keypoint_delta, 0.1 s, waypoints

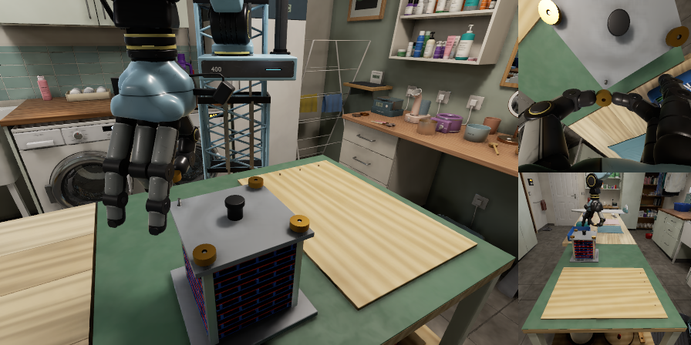R -133 199 377, 0 100 2, -20 2 -98, 22, tips 0 -25 157, 30 99 175, 0 21 160, -30 95 176. Base. Camera 413, 0 44 90, 100 -1 0

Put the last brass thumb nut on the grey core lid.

R499511497496500485502499513t500505498i500500500m500492497r500500500 B500500500
